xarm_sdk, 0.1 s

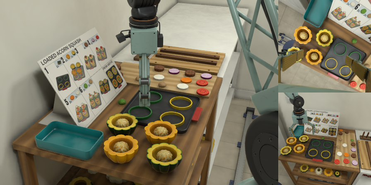R 269 -609 168, -1 0 -100, 0 -100 0, 176. Base. Camera 287 398 713, 0 -88 -48, -100 0 0
arm.set_servo_cartesian([268.9, -609.2, 167.5, 179.7, 0.6, 0.1])
arm.set_gripper_position(850)
base.move(0.0, 0.0, 0.0)

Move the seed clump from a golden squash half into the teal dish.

arm.set_servo_cartesian([267.6, -610.2, 167.0, 180.0, 0.0, 0.0])
base.move(10.5, 26.4, 3.3)
